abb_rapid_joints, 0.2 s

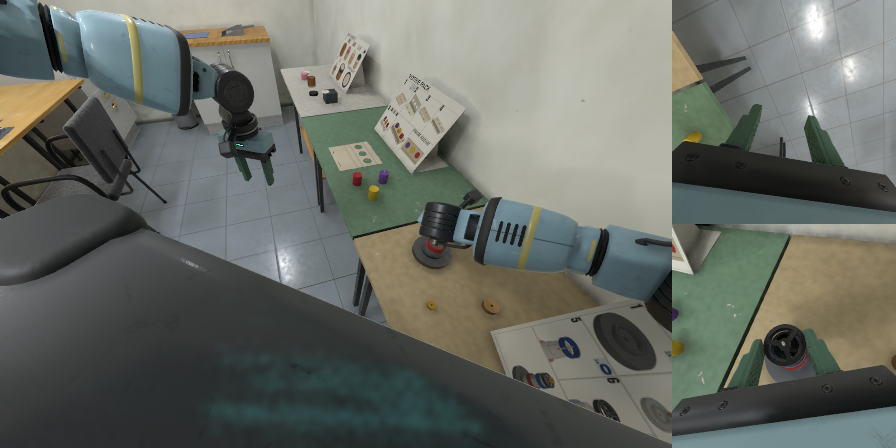R joints 93 16 -110 88 -142 78 109, 581 -103 139, 66 -25 -71, -36 -93 0, 51. L joints -34 130 26 100 116 -63 34, 449 389 260, 0 0 -100, -10 99 0, 55. Torso joints 508. Camera 96 29 629, 59 24 -77, 38 -92 0
T_ROB_R: MoveAbsJ [93.1,16.0,-109.6,87.8,-141.7,78.1,108.7], vmax, fine, tool0;
T_ROB_R: g_MoveTo 50.5;
T_ROB_L: MoveAbsJ [-33.9,130.4,26.3,100.2,116.2,-62.9,33.9], vmax, fine, tool0;
T_ROB_L: g_MoveTo 54.9;
Set_torso [508.5];

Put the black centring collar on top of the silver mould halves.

T_ROB_R: MoveAbsJ [92.1,15.6,-109.9,86.7,-142.7,77.3,109.1], vmax, fine, tool0;
T_ROB_R: g_MoveTo 43.7;
